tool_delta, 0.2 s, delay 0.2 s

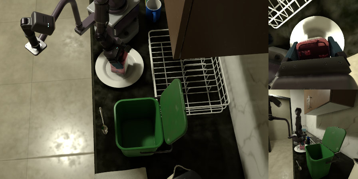R -64 1337 798, 48 87 -15, -30 0 -95, 81. Camera 1438, 0 90 43, 100 1 0

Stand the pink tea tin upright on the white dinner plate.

R503500498500500500513
